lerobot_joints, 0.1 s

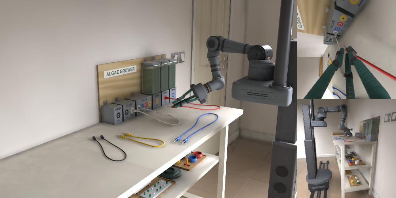R joints 69 -57 74 122 -24 -88 -138, 562 -19 925, 66 61 -44, 42 -79 -45, 16. Torso joints 864. Base. Camera -341 1592 1414, 55 -80 -24, -83 -56 -1
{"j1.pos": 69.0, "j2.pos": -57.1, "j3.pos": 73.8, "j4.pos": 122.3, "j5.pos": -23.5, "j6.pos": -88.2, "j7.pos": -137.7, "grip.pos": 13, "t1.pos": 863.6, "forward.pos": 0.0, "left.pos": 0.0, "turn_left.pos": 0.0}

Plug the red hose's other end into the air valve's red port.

{"j1.pos": 64.5, "j2.pos": -67.1, "j3.pos": 74.9, "j4.pos": 128.1, "j5.pos": 8.1, "j6.pos": -102.7, "j7.pos": -128.1, "grip.pos": 0, "t1.pos": 863.7, "forward.pos": -0.1, "left.pos": 0.0, "turn_left.pos": 0.0}
